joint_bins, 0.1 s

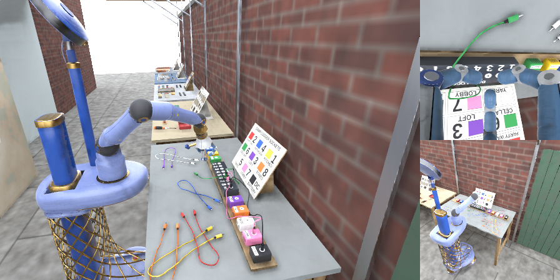R joints 50 49 70 104 -46 49 -32, 557 46 994, 18 24 -95, 36 89 29, 25, tips 0 -21 133, 18 10 132, -18 11 132. Torso joints 578. Base. Camera 344 -1199 1618, 17 91 -38, 98 -19 -2

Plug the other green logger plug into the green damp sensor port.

125 140 126 119 139 139 126 46 128 128 128 128 128 128 128 128 128 128 128 128 128
